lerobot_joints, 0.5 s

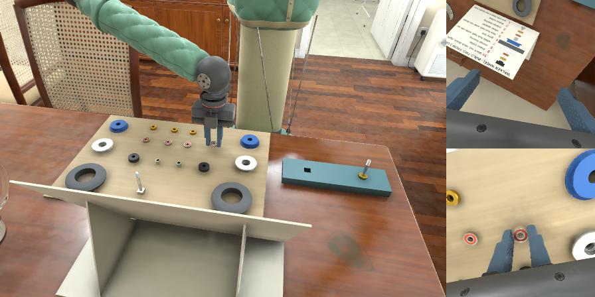R joints 78 45 -99 105 -103 76 -112, 736 -193 38, 0 0 -100, 10 99 0, 21. L joints 93 31 -69 83 88 -86 53, 934 73 512, 30 -33 -90, 5 94 -33, 110. Torso joints 682. Camera 1414 -126 578, -77 -4 -64, -7 100 1
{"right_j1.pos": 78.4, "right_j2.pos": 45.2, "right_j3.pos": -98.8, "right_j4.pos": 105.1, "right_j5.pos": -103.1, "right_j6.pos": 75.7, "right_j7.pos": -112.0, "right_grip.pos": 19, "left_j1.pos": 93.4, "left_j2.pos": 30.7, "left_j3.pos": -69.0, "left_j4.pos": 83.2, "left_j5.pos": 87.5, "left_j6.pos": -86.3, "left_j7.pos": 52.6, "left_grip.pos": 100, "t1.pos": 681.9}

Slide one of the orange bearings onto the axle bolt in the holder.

{"right_j1.pos": 80.6, "right_j2.pos": 36.1, "right_j3.pos": -96.2, "right_j4.pos": 101.6, "right_j5.pos": -100.5, "right_j6.pos": 80.0, "right_j7.pos": -107.3, "right_grip.pos": 14, "left_j1.pos": 93.4, "left_j2.pos": 30.7, "left_j3.pos": -69.0, "left_j4.pos": 83.3, "left_j5.pos": 87.5, "left_j6.pos": -86.4, "left_j7.pos": 52.6, "left_grip.pos": 100, "t1.pos": 681.9}
